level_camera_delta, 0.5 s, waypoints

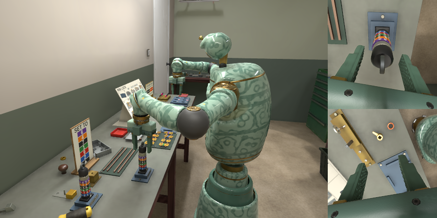R 96 358 1526, 0 100 0, 88 0 -48, 50. L -89 425 798, 0 100 0, 91 0 -41, 56. Base. Camera 558, 0 30 95, 100 0 0

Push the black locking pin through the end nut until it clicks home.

R500500500500500501500 L515427485501500500500 B500500500
